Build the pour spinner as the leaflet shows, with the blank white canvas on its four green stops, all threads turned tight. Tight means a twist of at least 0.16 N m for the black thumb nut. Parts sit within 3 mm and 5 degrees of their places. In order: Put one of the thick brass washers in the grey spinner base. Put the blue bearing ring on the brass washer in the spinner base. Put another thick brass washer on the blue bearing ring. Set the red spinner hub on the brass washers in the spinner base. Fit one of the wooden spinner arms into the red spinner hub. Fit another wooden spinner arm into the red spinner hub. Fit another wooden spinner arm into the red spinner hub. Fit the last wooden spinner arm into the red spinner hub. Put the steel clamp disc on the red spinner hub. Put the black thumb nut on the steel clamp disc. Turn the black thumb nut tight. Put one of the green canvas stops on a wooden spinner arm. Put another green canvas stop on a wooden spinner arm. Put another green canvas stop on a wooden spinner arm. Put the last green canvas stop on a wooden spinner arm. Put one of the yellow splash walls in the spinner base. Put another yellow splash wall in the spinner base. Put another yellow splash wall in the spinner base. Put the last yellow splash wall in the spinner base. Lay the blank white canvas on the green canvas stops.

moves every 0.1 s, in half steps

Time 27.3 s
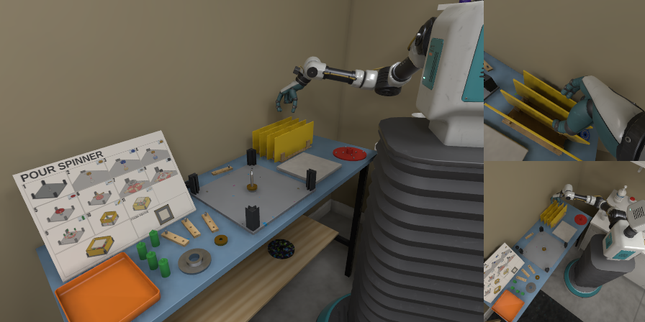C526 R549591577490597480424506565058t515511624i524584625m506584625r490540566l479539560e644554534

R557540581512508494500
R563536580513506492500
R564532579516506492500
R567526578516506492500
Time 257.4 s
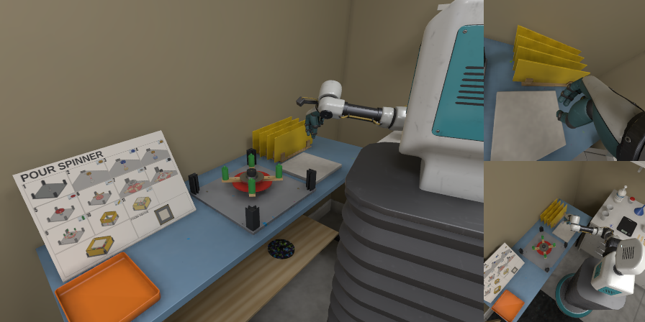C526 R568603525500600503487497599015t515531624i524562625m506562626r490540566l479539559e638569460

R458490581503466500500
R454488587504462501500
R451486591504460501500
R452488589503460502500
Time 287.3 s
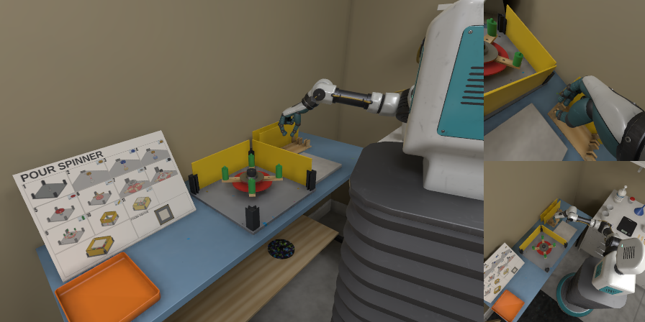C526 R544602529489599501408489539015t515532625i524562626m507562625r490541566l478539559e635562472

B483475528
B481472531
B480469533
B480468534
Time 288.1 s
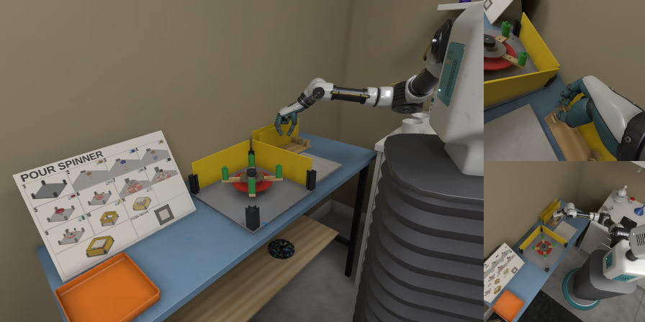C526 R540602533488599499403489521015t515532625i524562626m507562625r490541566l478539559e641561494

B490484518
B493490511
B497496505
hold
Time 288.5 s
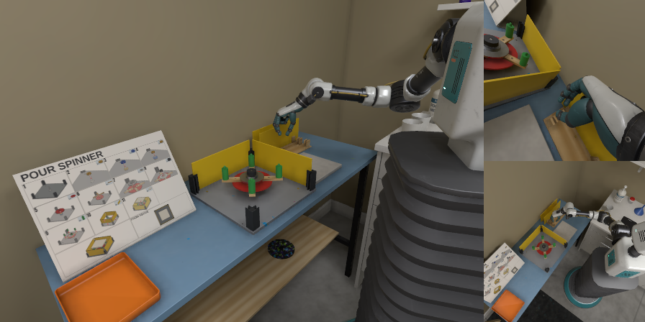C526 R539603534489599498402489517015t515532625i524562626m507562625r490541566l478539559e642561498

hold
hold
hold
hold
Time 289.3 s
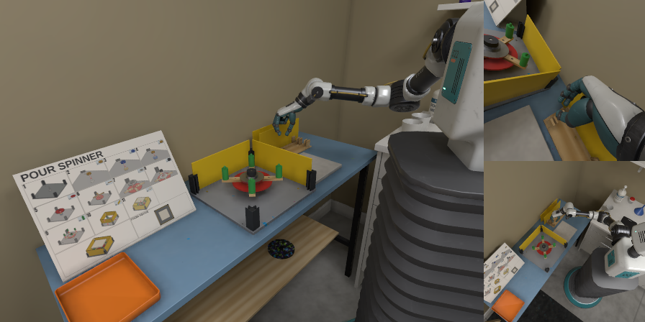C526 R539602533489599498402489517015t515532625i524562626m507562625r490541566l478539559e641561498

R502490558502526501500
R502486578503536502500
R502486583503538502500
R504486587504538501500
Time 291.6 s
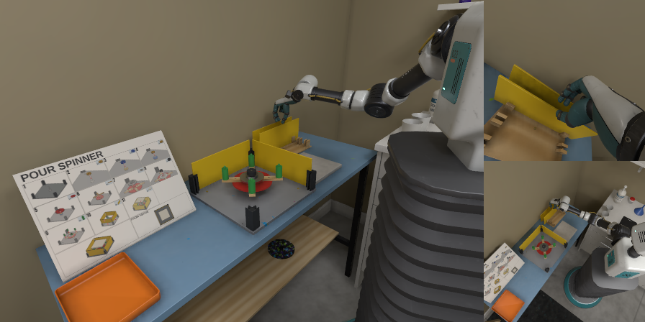C526 R541602576489599511431484571015t515532625i524562626m507562625r490541566l478539559e620563496

R501524496
R500538497
R500536497
R500522497
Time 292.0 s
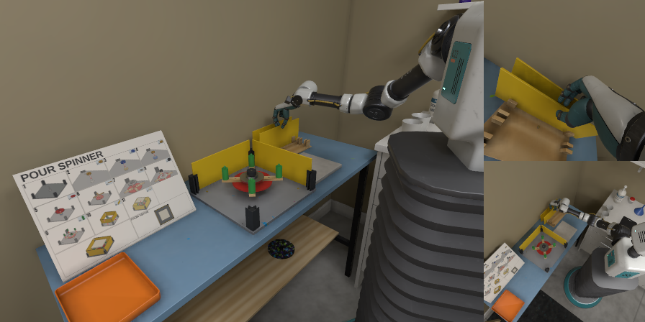C526 R541609576489599511431484571015t515532625i524562626m507562625r490541566l478539559e618565494

R501510496
hold
hold
Rt500506500i500493500m500495500
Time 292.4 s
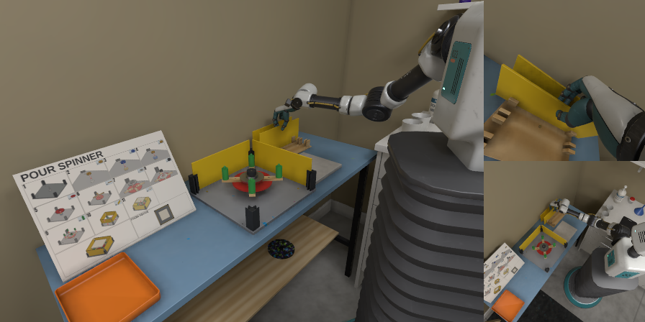C526 R541611575489599511431484571015t515532625i524562626m507562625r490541566l478539559e618566494

hold
Ri499493500m500495500
Rt500506500i499493499m500494500
Rm500495500
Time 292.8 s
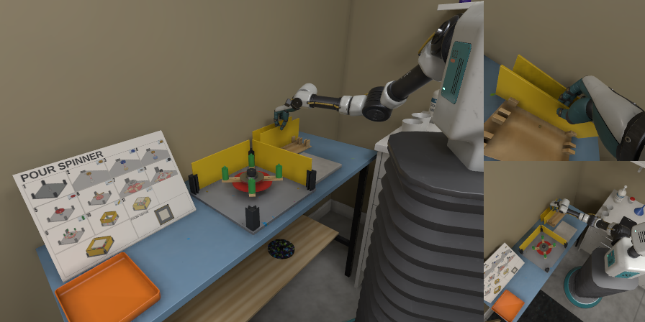C526 R541611575489599511431484571002t515537625i524554626m507555626r490541566l478539559e618566494

Rt500500499i500498499m500494499
Rt500507497i499496498m499498498
Rt501513495i499494497m499497497r500500498l501500498
Rt501518494i498492497m499496497r500500497
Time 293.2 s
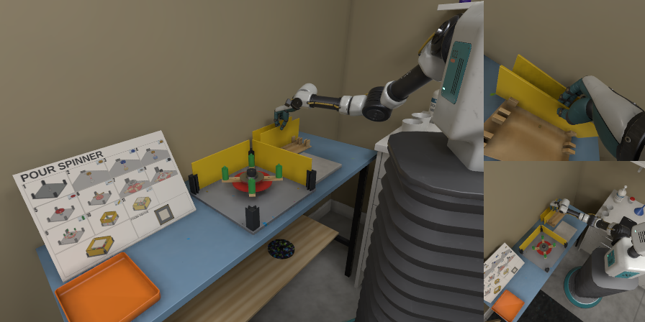C526 R541611575489599511431484571001t515538624i524553625m506554625r490541565l479539559e618566494

Rl501500497
Rm500494497r500500497
Rt502515495i498491497r500500497l501500497
hold
Rr500500497l500500498
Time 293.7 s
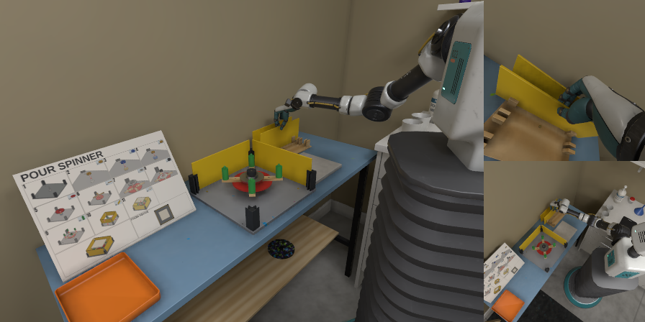C526 R541611575489599511431484571000t515539625i524554626m507554625r490540561l479539555e618566494

Rl500500498
R501478498
R501440498r500501498l500501498
R501406496
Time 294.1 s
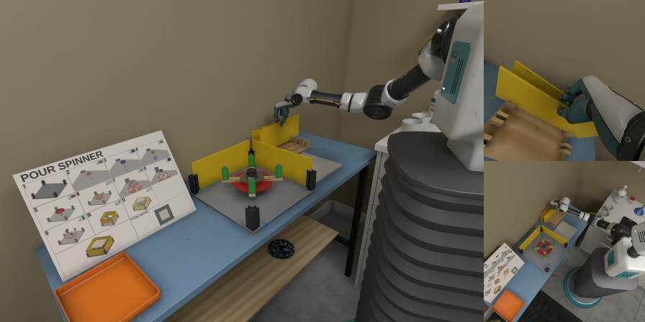C526 R540603576489599511431484571000t516539625i524554626m507554625r490541558l479540553e619564495

R500388490500498500500
R494388478500492500500r500501498l500501499
R482394457500486500500
R470412436500478500500
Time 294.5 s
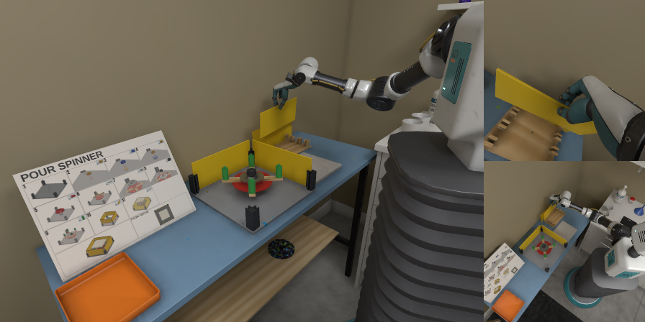C526 R538582570488599511427484566000t515538625i524553626m507554625r490542556l478541551e623558500

R461434417501472498500r499502499l500501499
R453454404501468498500
R450470399498466499500
R449476396498464499500
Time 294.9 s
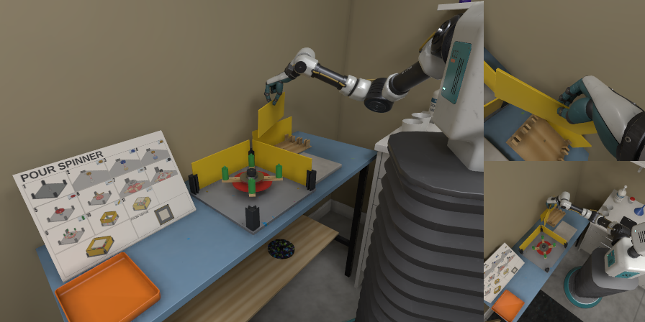C526 R529574552487599509415484549000t515538625i524553626m507554625r490543556l478542551e621559499

R451480397500464500500
R449480396500464500500
R449480396500464500500
R451480397501464498500
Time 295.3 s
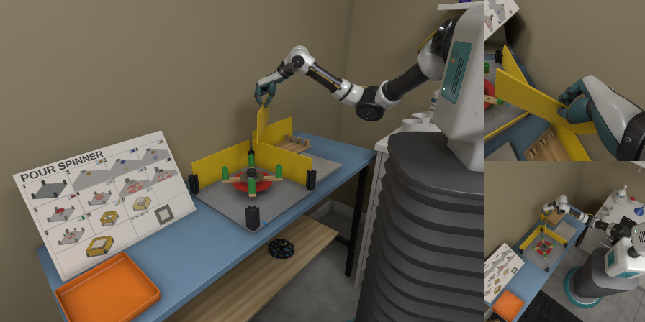C526 R517570528485599505404485522000t515538625i524553626m507554625r490543556l478542551e612565493

R449482396501464498500
R449480396502464501500
R449480396502464501500
R451478395500464500500
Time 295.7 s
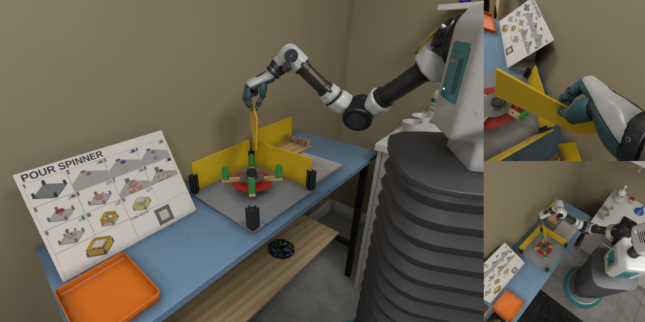C526 R506566507484599503401485496000t515538625i524553626m507554625r490543556l478542551e597569482

R452478396500464500500
R452480396500464500500
R451480397500464500500
R451480397502464501500
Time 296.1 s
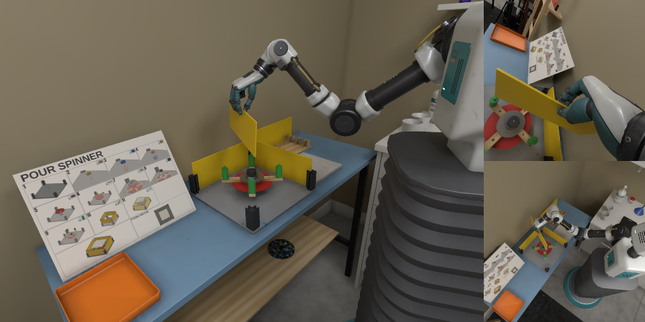C526 R495563485484599499406485470000t515538625i524553626m507554625r490543556l478542551e582568468

R449480396502464501500
R449482396500466500500
R451482397500464500500
R453494399502464501500
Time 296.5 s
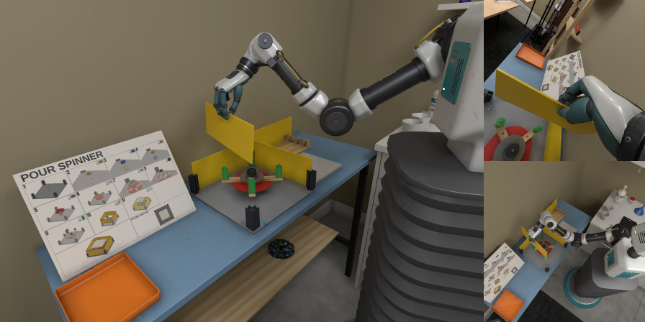C526 R484560464485599496417485446000t515538625i524553626m507554625r490543556l478542551e569562454

R455514403502466501500
R461544415502472501500
R471574434500480503500
R482592460499488502500
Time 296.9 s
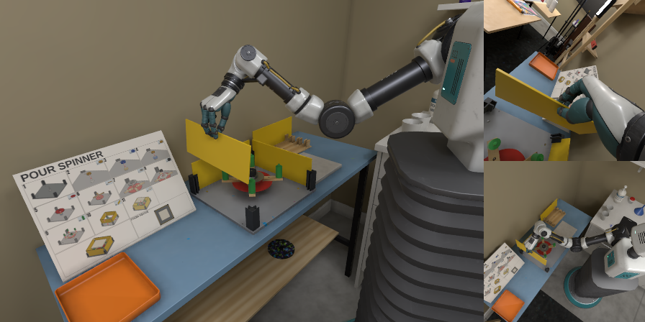C526 R476572448485599494428485432000t515538625i524553626m507554625r490543556l478542551e564560442

R494592481500494500500t503516494
R499568494
R502534497
hold
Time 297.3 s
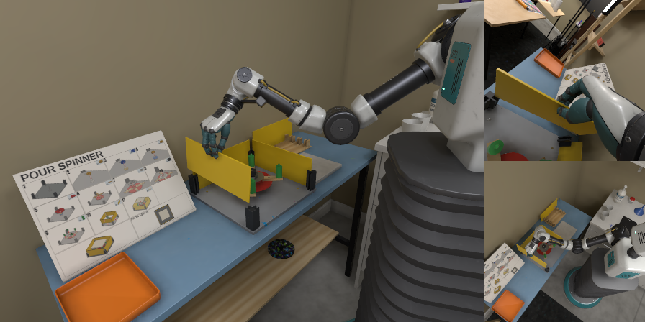C526 R476584447486599493429485431000t516539625i524553626m507554625r490543556l478542551e567564440

hold
R500502500500502497500
R499510502502506494500
R499512502502506494500
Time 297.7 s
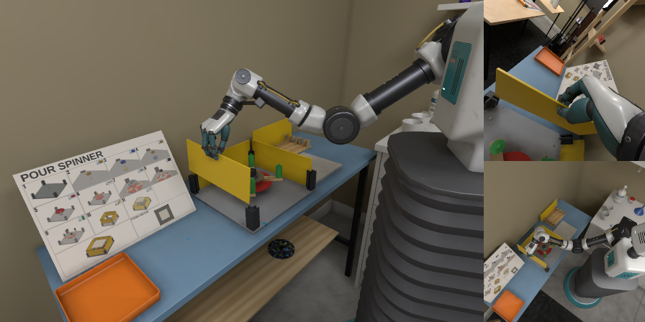C526 R476586447488599494428487432000t516539625i524553626m507554625r490543556l478542551e567564440

R500510500501504496500
R501506498
R501500498501502498500
hold
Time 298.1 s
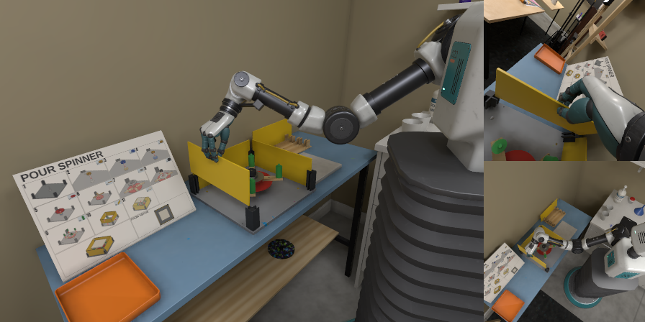C526 R475588448490599495426489434000t516539625i524553626m507554625r490543556l478542551e567564440

hold
R502500497i497491496m499495498
R503506500
R503510500
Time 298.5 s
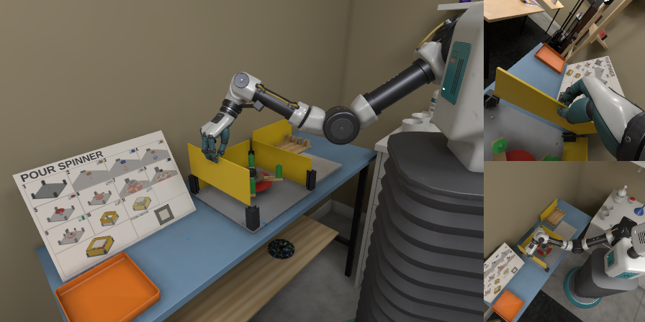C526 R476589448490599495426489434000t515539624i523553626m506555625r490543556l478542551e567564440

R502510497
R506506492
R507502488503500500500
hold
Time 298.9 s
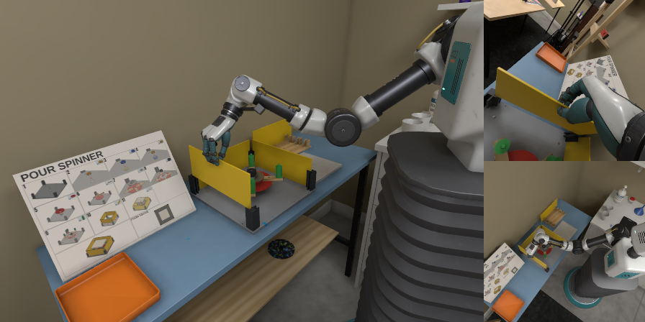C526 R476591447491599496426490434000t515539624i523553626m506555625r490543556l478542551e568565439

R502498494
R501506498498500499500
R502512501
R499514502
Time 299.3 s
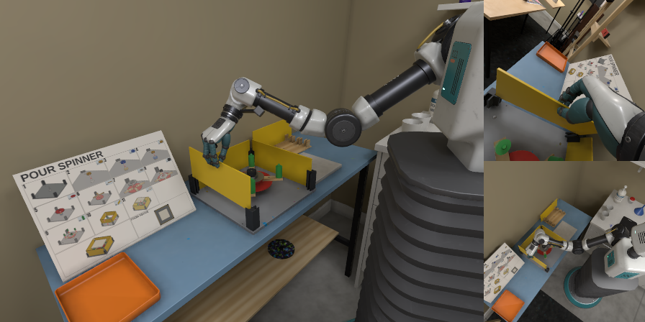C526 R476593447491599495426490434000t515539624i523553626m506555625r490543556l478542551e568565439

R500514500498500499500
R501508498
hold
hold
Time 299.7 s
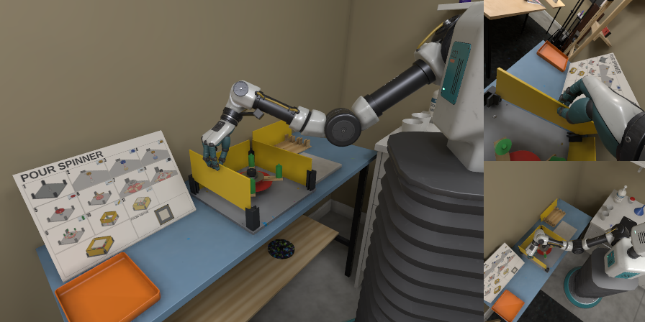C526 R476595447492599494426490434000t515539624i523553626m506555625r490543556l478542551e568565440

R497512500500498497500
R496528502496498495500
R498544503
R500552500
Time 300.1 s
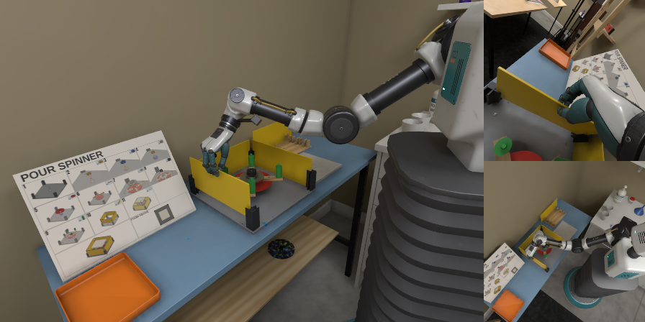C526 R475603448494600492426491433000t515539624i523553626m506555625r490543556l478542551e567564441

R502546497
R502532497
R502516497
hold
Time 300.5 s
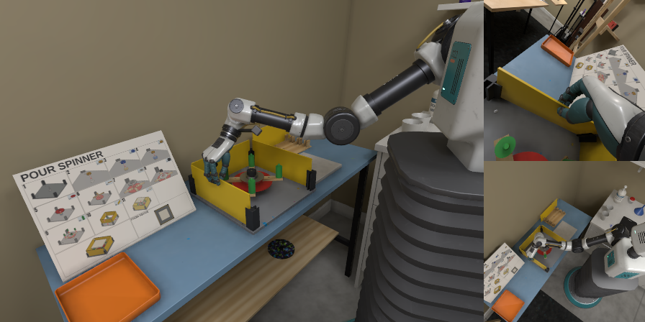C526 R475609448494600492426490433000t515539624i523553626m506555625r490543556l478542551e568565441

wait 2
Rt502508498i499495499m500497499
Rt501500500i500499500m500499500
Rt500498500i500502500m500502500
Rt500496500i500506500m500504500
Rt500494499i500509499m500508499r500499502l500499501
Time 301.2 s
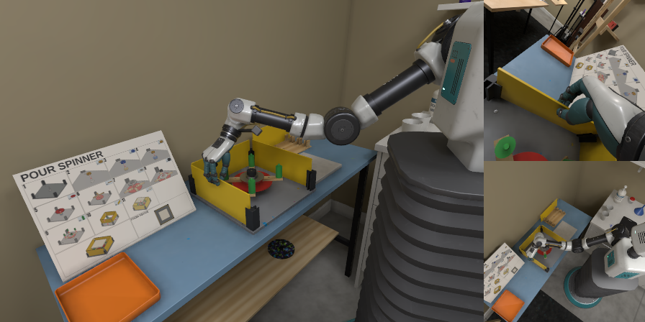C526 R475609448494600492426490433007t515535625i523557626m506557625r490543556l478542551e568565441

Rm500506500r501496504l501497503
Rt500497500i500504500r500499505l500499504
Ri500501500r500499503l501499503
R501480498i500499500r500500506l501499506
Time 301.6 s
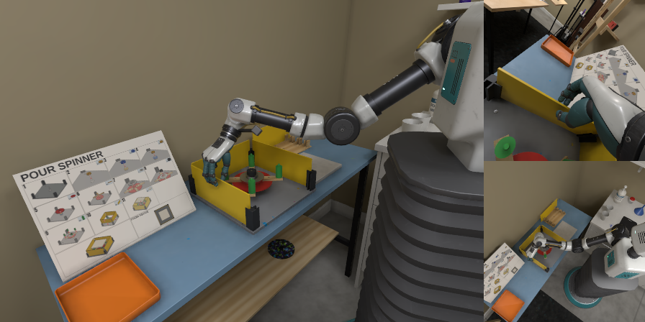C526 R475609448494600492426490433016t515531625i523563625m506562625r490541560l478540555e568565441

R501452498
R508436513500504500500r500499505
R521444540499514502500r500500502
R534462569499524502500t500501500m500499500
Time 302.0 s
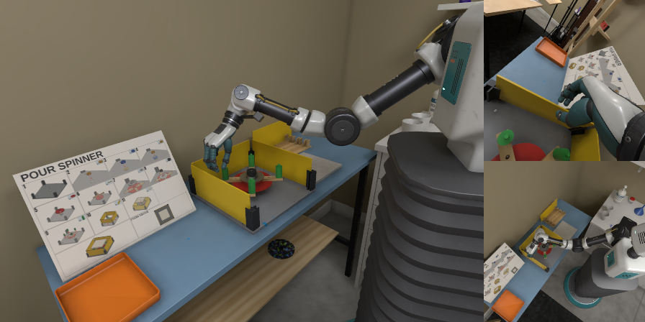C526 R478598453493599492422490439015t515531625i524562625m506562625r490540566l479539559e569566443

R541478589498530503500
R546488600498532503500
R548494604498534503500
R545496602499534504500
